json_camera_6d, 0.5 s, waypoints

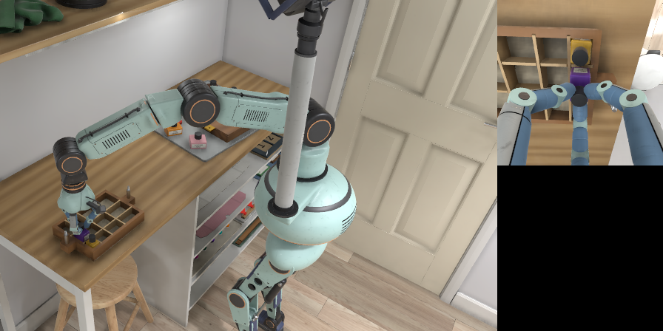R -475 171 1380, -11 78 62, -86 24 -45, 12, tips 0 -15 144, 11 7 144, -12 7 144. Base. Camera 1115, 13 -79 -60
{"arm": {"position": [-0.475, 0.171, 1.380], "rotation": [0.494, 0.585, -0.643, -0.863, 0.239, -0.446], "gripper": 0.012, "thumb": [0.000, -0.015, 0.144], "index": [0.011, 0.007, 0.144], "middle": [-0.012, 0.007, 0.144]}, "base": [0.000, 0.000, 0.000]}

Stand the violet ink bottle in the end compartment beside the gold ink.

{"arm": {"position": [-0.476, 0.181, 1.388], "rotation": [0.494, 0.585, -0.643, -0.863, 0.238, -0.446], "gripper": 0.000, "thumb": [0.000, 0.000, 0.136], "index": [-0.006, -0.004, 0.132], "middle": [0.004, -0.004, 0.133]}, "base": [0.000, 0.000, 0.000]}
